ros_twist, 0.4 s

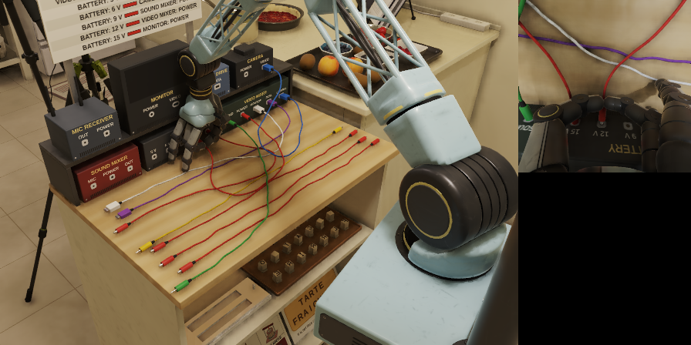R 803 -223 29, 7 -5 -100, 15 99 -4, 0, tips 0 -13 158, 30 94 177, 0 8 160, -30 94 176. Camera -56 687 832, 48 -65 -59, -81 -59 0

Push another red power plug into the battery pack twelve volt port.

twist: {linear: {x: 0.004, y: 0.002, z: 0.015}, angular: {x: -0.02, y: -0.06, z: 0.07}}
gripper: {position: 0.000}
thumb: {thumb_x: 0.000, thumb_y: 0.000, thumb_z: 0.000}
index: {index_x: 0.000, index_y: 0.000, index_z: 0.000}
middle: {middle_x: 0.000, middle_y: -0.003, middle_z: -0.002}
ring: {ring_x: 0.000, ring_y: 0.000, ring_z: 0.000}
